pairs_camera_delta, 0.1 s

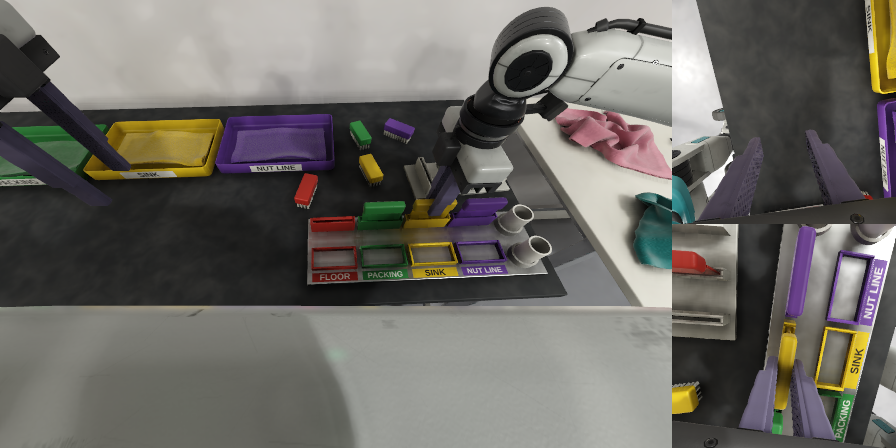R 191 -37 456, 0 51 86, 5 86 -51, 15. L -311 -60 315, 0 50 87, -1 -87 50, 50. Base. Head 0 60. Camera 464, 0 -50 -87

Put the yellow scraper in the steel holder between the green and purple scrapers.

R: position x=+0 y=+2 z=+3 rotation rx=+0.1 ry=+0.0 rz=+0.0 grip=-15 | L: position x=+0 y=+0 z=+0 | base forward=+0 left=+0 turn_left=+0.0
